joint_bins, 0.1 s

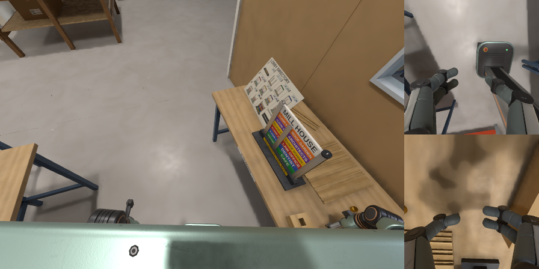R joints -27 50 63 66 -49 -142, 195 -613 52, 0 0 -100, -41 91 0, 36, tips 0 -27 130, 12 26 131, -12 26 131. L joints -52 4 139 1 -87 91, 151 251 200, 0 3 -100, -4 -100 -3, 49, tips 0 34 146, 12 -32 146, -12 -32 146. Torso joints 883. Base. Camera 121 0 902, 55 1 -83, 2 -100 0

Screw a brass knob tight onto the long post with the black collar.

130 127 126 128 127 127 72 128 128 128 128 128 128 128 128 128 129 126 128 127 127 127 100 128 128 128 128 128 128 128 128 128 128 131 126 128
